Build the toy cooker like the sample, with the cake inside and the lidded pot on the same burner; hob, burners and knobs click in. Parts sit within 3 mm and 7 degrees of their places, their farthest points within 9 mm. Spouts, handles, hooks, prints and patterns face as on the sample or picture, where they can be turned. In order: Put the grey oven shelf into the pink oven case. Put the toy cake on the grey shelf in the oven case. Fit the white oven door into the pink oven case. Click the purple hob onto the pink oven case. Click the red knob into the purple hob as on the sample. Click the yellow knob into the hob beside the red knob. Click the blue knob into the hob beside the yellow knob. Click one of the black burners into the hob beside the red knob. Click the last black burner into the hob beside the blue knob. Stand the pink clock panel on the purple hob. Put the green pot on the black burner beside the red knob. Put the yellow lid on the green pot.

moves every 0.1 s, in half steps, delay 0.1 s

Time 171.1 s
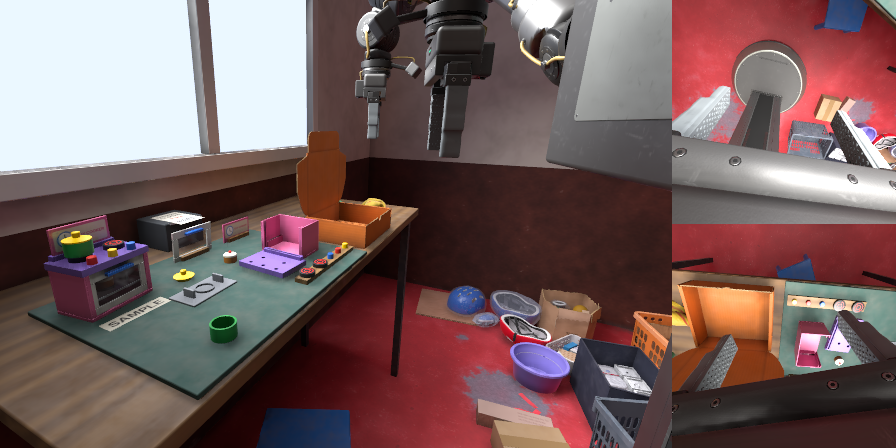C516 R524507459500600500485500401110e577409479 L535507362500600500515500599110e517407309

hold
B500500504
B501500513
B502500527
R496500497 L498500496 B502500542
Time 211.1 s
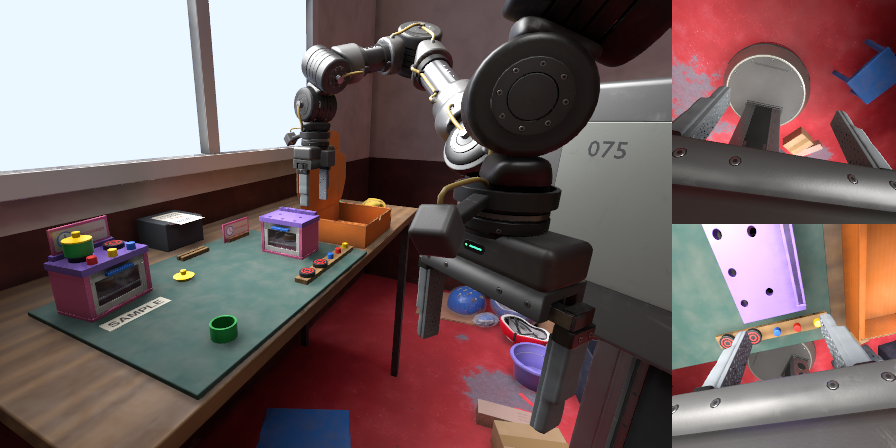C516 R493546451499600500547500588068e548458469 L532550313500600500455500589110e548449260

R563606483498502498469
R542582488
R527554492
R513526496
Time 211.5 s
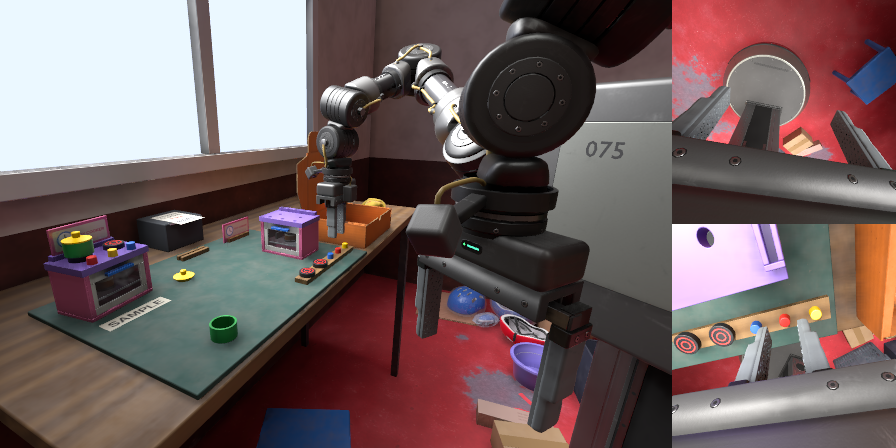C516 R504565448500600500548500588029e552467475 L532550313500600500455500589110e548449260

hold
hold
hold
R498512500
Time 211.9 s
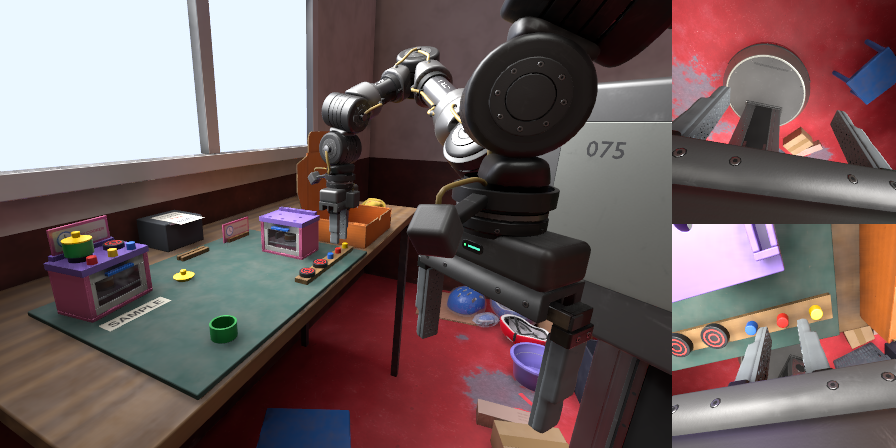C516 R505567448500600500548500588029e551468475 L532550313500600500455500589110e548449260

R498528500
R498536498
R498532500
R498520500
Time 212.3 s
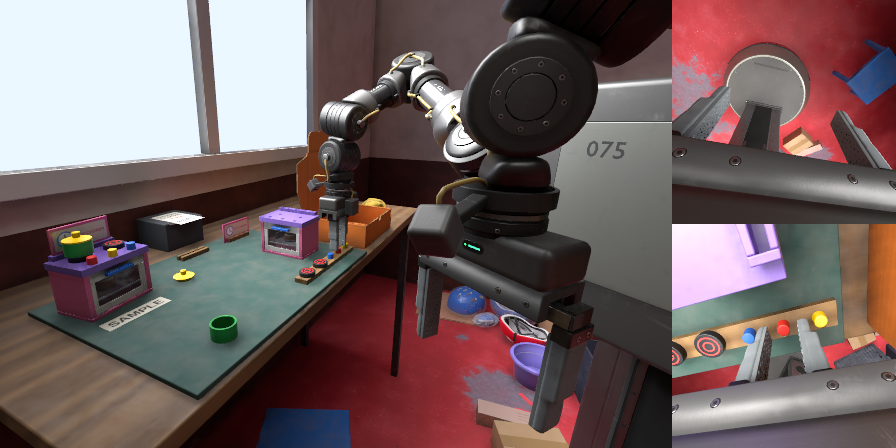C516 R504572448500600500548500588029e549471476 L532550313500600500455500589110e548449260

hold
hold
R502498498500500500480
hold
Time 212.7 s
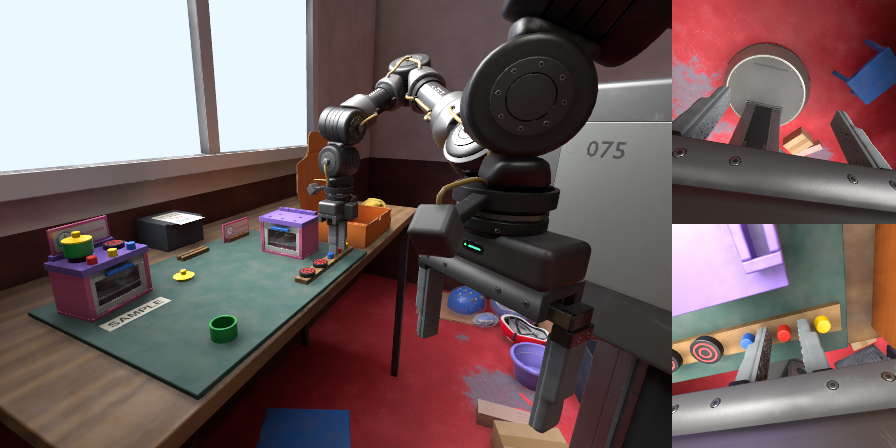C516 R504574448500600500548500588029e548473477 L532550313500600500455500589110e548449260

hold
R500500500
hold
hold
R500500500500500500496
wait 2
R500488500
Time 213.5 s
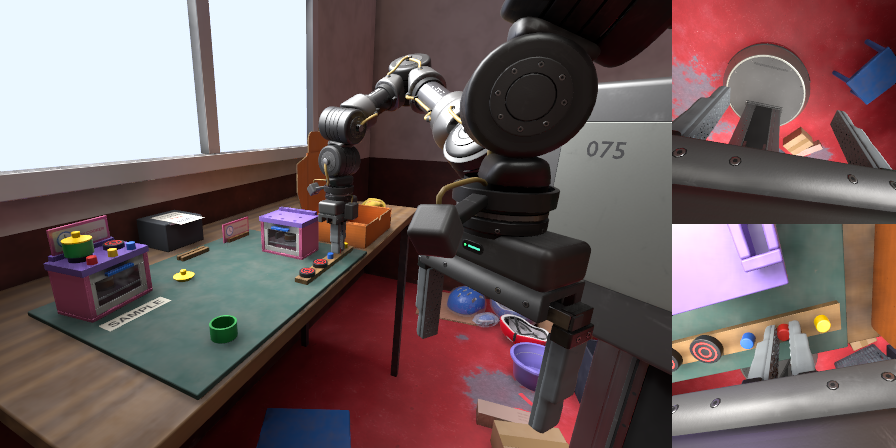C516 R504574448500600500548500588013e548472477 L532550313500600500455500589110e548449260

R498472500
R494444499
R486422502
R469404504
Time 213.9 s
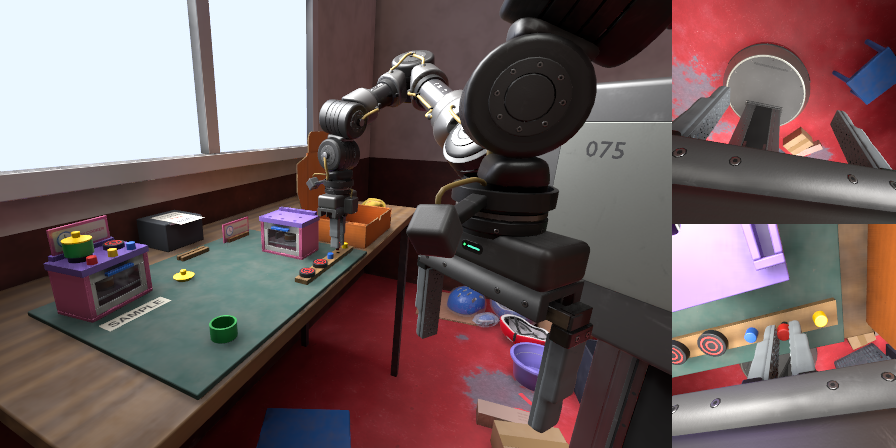C516 R504569448500600500548500588013e550470476 L532550313500600500455500589110e548449260

R453400507500498500500
R428410510
R408430511e442458464
R391460515e415464458
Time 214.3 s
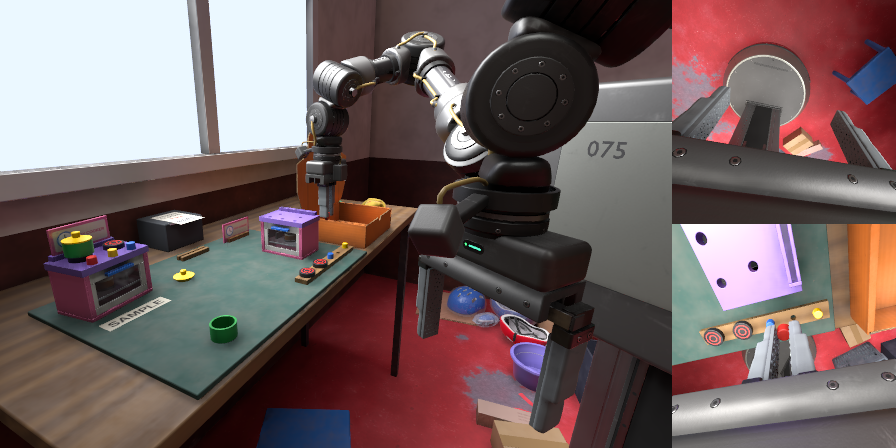C516 R495550449500600500547500588013e550461471 L532550313500600500455500589110e548449260

R383484516500498500500e405482460
R389504515
R401516514
R428518512502498502500
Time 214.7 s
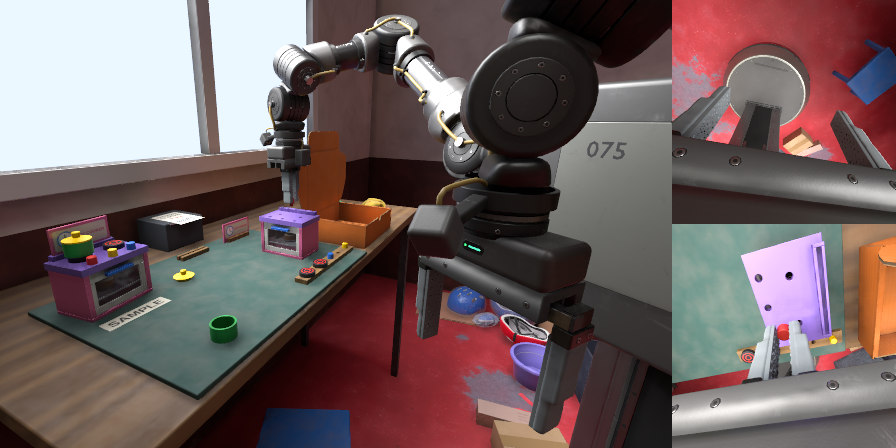C516 R473545452501600499546500589013e532456463 L532550313500600500455500589110e548449260

R454514508
R479506503
hold
hold
